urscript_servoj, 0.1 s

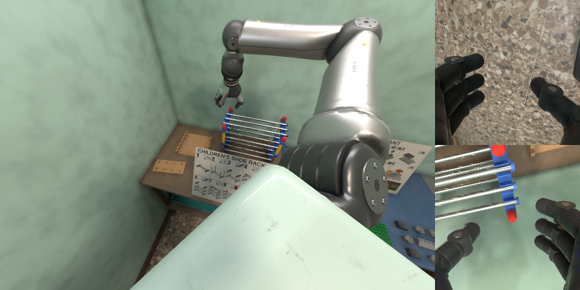R joints 130 69 -127 108 -83 -7 100, 517 -487 1187, 25 -25 -94, 88 46 11, 60, tips 0 -39 145, 23 38 147, 0 38 146, -23 38 147. L joints -7 12 -123 27 -12 -22 -108, -193 315 524, -32 25 -91, 50 -77 -39, 50, tips 0 34 145, 23 -33 147, 0 -33 147, -23 -33 147. Torso joints 894. Base. Head -41 52. Camera 109 -52 1615, 47 -41 -78, -66 -75 0
servoj([2.2696, 1.1958, -2.2177, 1.8925, -1.4568, -0.1270, 1.7375]) # right
rq_move(134) # right
set_thumb([0.000, -0.039, 0.145]) # right
set_index([0.023, 0.038, 0.147]) # right
set_middle([0.000, 0.038, 0.146]) # right
set_ring([-0.023, 0.038, 0.147]) # right
servoj([-0.1249, 0.2148, -2.1475, 0.4642, -0.2159, -0.3804, -1.8802]) # left
rq_move(154) # left
set_thumb([0.000, 0.034, 0.145]) # left
set_index([0.023, -0.033, 0.147]) # left
set_middle([0.000, -0.033, 0.147]) # left
set_ring([-0.023, -0.033, 0.147]) # left
set_torso([0.894])
set_base([0.000, 0.000, 0.0000])
set_head([-0.7217, 0.9007])

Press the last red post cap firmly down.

halt
